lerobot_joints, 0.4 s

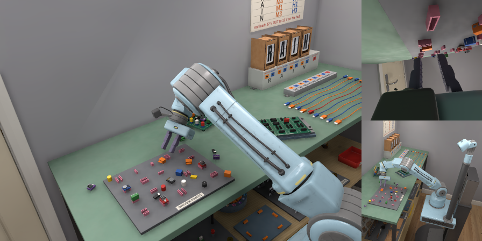R joints -22 52 -46 86 31 117 -3, 610 83 51, -15 69 -71, -98 -21 0, 27. Torso joints 436. Base. Camera -110 469 577, 75 -47 -47, -57 -82 -8
{"j1.pos": -21.6, "j2.pos": 52.1, "j3.pos": -46.2, "j4.pos": 86.2, "j5.pos": 30.8, "j6.pos": 116.8, "j7.pos": -3.1, "grip.pos": 38, "t1.pos": 436.5, "forward.pos": 0.0, "left.pos": 0.0, "turn_left.pos": 0.0}

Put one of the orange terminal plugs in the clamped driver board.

{"j1.pos": -23.7, "j2.pos": 53.4, "j3.pos": -46.6, "j4.pos": 88.1, "j5.pos": 34.4, "j6.pos": 114.4, "j7.pos": -2.5, "grip.pos": 38, "t1.pos": 436.5, "forward.pos": 0.0, "left.pos": -0.1, "turn_left.pos": 0.0}
